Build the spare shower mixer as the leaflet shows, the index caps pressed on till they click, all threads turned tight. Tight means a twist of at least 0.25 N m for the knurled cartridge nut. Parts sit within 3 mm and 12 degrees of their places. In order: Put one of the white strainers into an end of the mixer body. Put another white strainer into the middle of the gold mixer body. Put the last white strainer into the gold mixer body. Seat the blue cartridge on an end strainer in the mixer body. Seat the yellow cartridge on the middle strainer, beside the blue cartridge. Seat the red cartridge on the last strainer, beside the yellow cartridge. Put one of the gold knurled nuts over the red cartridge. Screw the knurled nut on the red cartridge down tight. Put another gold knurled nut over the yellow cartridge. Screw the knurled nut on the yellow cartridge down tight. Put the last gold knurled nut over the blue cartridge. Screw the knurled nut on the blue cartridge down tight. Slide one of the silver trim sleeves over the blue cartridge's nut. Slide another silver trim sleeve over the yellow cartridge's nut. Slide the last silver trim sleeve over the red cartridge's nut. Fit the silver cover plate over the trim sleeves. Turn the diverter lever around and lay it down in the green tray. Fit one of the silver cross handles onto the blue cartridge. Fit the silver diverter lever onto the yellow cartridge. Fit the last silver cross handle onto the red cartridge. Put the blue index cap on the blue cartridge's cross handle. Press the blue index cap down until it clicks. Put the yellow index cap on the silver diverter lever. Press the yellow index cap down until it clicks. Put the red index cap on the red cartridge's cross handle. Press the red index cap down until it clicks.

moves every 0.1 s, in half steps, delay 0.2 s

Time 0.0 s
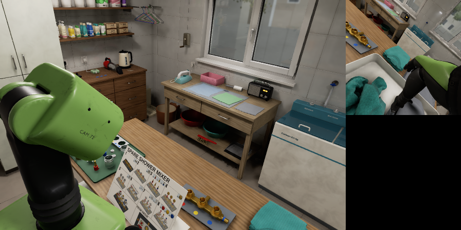C528 R598684350500600500552500585096t515488623i521606624m504606625r487607622e582575288

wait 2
Ri501500500r500489501
Ri502500500m501500500r500458494
Rm502500500r502436467
Rm502500500r503448447
Ri501500500r502476456
Rr501496478
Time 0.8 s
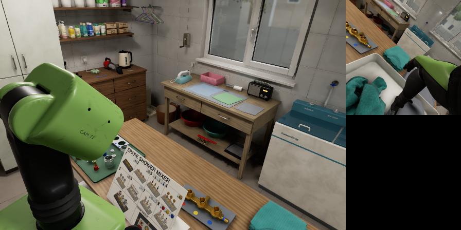C528 R598684350500600500552500585096t515488623i523605624m505606625r488565615e582575288

Rr500499493
Rt500501500i500499500m500499500r500500495
Rt500509501i500488501m500491500
Rt500511501i500485501m500488500
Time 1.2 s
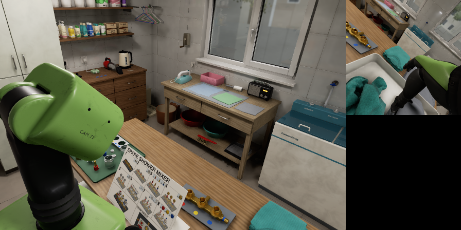C528 R598684350500600500552500585096t515488623i524605624m506606625r490540570e582575288

R500498500t500515501i500487500m500488500
Rt500512500i500489500m500488500
Rt500513500i500488500m500488500
Rt500514500i500487500m500488500
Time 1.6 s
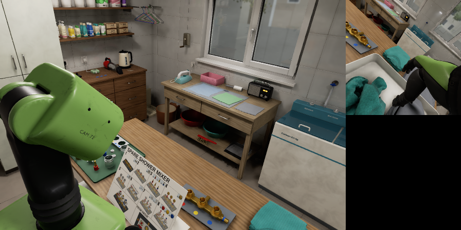C528 R598684350500600500552500585079t515499624i524591625m506595625r490540567e582575288

Rt500513500i500488500m500488500
Rt500511500i500495500m500488500
Rt500503500i500495500m500495500
Rt500502500m500495500
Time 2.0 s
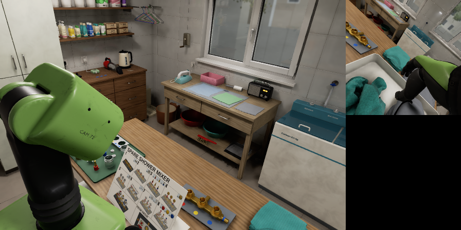C528 R598684350500600500552500585049t515515624i524576625m506581625r490540567e582575288

Rt500499500i501500500m500499500
Rt500507499i500497500m500495499r500500499
Rt500503500i500499500m500498500
Rt500507499i499496499m500496499
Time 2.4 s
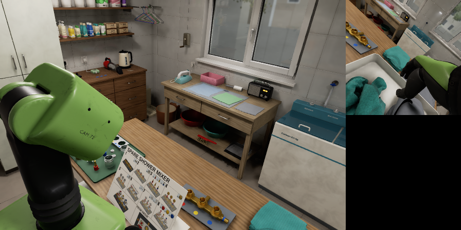C528 R598684350500600500552500585038t515520624i524572625m506573625r490540567e582575288

Rt500499500i500501500m500501500
R500498500i500501500
R504496500502500498500
R510494498502500496500
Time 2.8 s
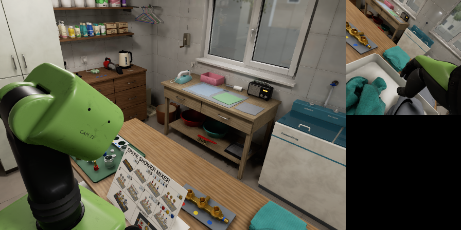C528 R598684350500600500552500585031t515524624i523570625m506570625r490540566e582575288

R514492494504500494500
R518488492506502492500
R522486492506502490500
R526484490506502488500
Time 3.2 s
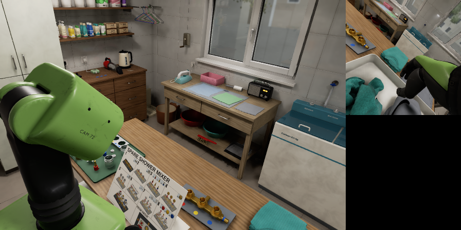C528 R601683349503600503552496585034t515523624i524571625m506572625r490540566e582576285

R530484488508502486500
R532484486508502484500
R532484484508504484500
R532484484508506482500
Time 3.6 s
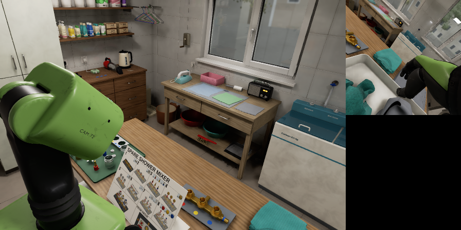C528 R607679347513599508553486584034t515523624i524571625m506572625r490540566e581579276

R532486482508506482500
R528490482508506482500
R526492482508506482500
R524498484506508482500
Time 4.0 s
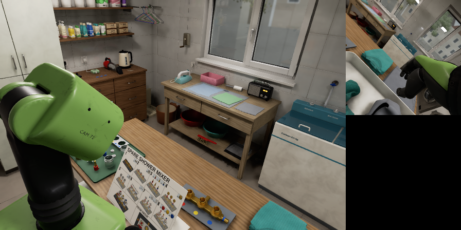C528 R615676344526596513553475581034t515523624i524571625m506572625r490540566e579588263

R520502488504508482500
R514506492504508484500
R508508498504510486500
R504512504502510486500
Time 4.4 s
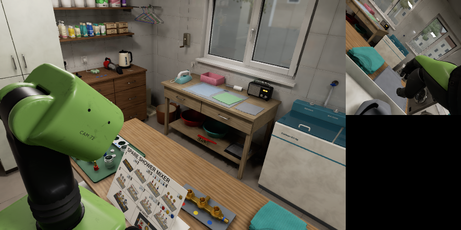C528 R620676340539591515554465576034t515523624i524571625m506572625r490540566e573603252

R500514512502510488500
R498514520502510492500
R498512528500512494500
R496510534500514498500
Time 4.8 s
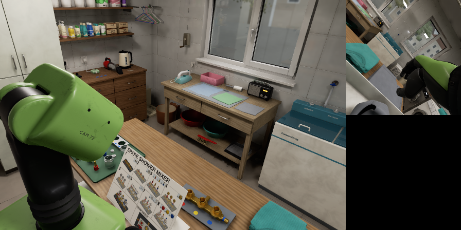C528 R621678341548587513556459572034t515523624i524571625m506572625r490540566e565625248

R495506542500518502500
R493500550500520508500
R487494558500520512500
R479490564500518516500
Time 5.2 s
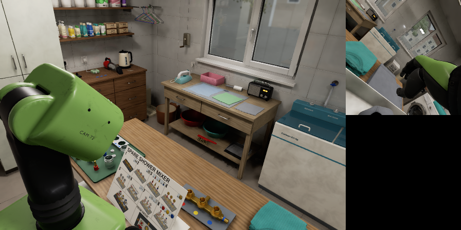C528 R620680349549587507564459564034t515523624i524571625m506572625r490540566e557647257

R471484568498514520500
R461478573498510522500
R453472575500504524500
R449468577500500524500
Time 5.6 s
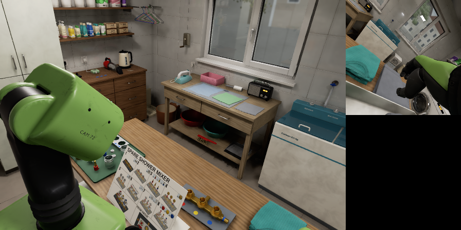C528 R614678363537593501577469556034t515523624i524571625m506572625r490540566e551662280

R445464577498496524500
R441458575498492522500
R439456569498490520500
R439454563498488518500
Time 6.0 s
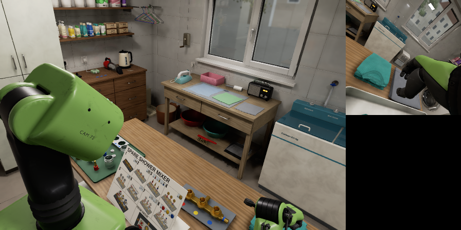C528 R602671379520598501580483557034t515523624i524571625m506572625r490540566e547665304

R443454555498488516500
R447456547498488514500
R453462541498488510500
R460466533500490508500
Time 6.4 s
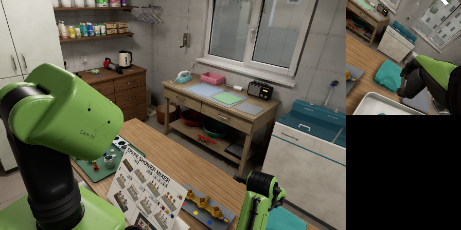C528 R589661392507600501577494564034t515523624i524571625m506572625r490540566e543662323

R466472524500492506500
R474478518500494506500
R484488512498496504500
R492494506
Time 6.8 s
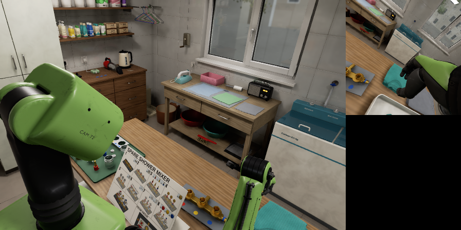C528 R580654398501600501572499570034t515523624i524571625m506572625r490540566e540658334

hold
hold
hold
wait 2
R500502502
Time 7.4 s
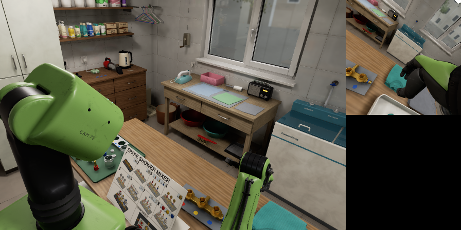C528 R579653399500600500571500571034t515523624i524571625m506572625r490540566e539657336

hold
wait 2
B499500504
B496500514
B492500527
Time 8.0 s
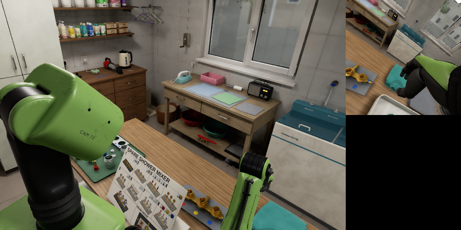C528 R579653399500600500571500571034t515523624i524571625m506572625r490540566e539657336

B488500541
R496498500500498498500 B485499553
B483499562
R498500502500500500500 B480499568
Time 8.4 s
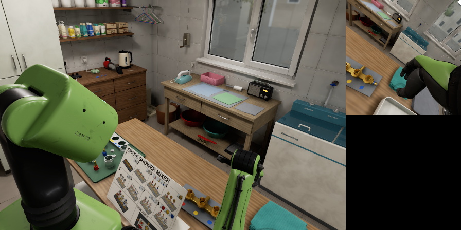C528 R570654406499600500565500576034t515523624i524571625m506572625r490540566e535657339

B479499573
B478498576
R498498498 B478498576
B479499571
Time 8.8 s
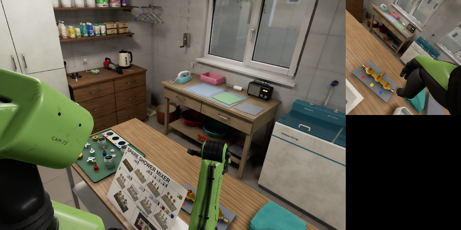C528 R543654420500600500548500587034t515523624i524571625m506572625r490540566e522657348

B481499565
B483499559
B486499548
B490499536
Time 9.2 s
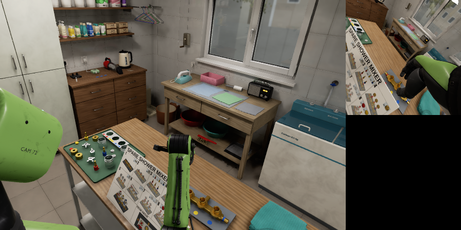C528 R511653427500600500528500596034t515523624i524571625m506572625r490540566e506657353

R502500500 B494499522
B498500509
hold
R502502502
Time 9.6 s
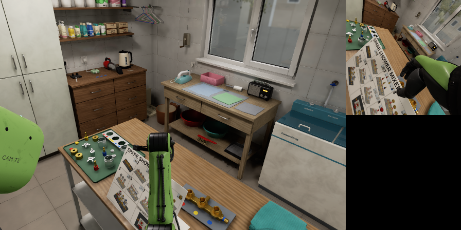C528 R494653429500600500517500599034t515523624i524571625m506572625r490540566e497657354

hold
hold
hold
B501500503
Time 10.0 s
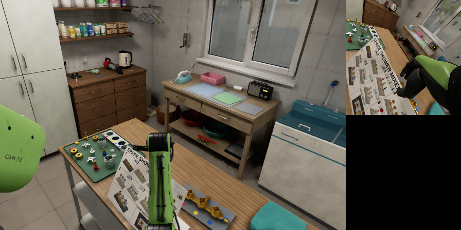C528 R494654429500600500517500599034t515523624i524571625m506572625r490540566e497657355

B504500510
B508500522
B513500534
R496502504 B518501545
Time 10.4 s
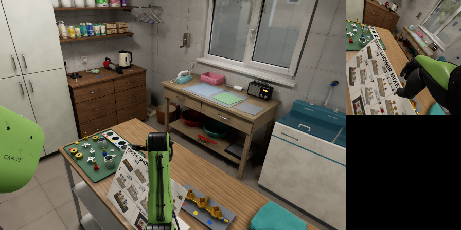C528 R492653430500600500516500599034t515523624i524571625m506572625r490540566e497657356

R496502504 B521501555
B524501562
B527502568
R498498500 B529502574
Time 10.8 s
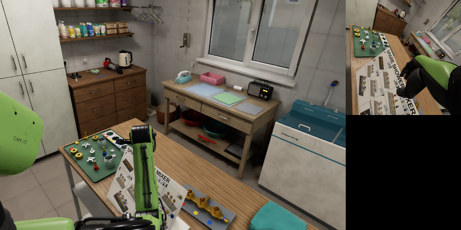C528 R471654442500600500503500600034t515523624i524571625m506572625r490540566e485657368

R496500502 B530502577
B530502578
B531503579
B530502577
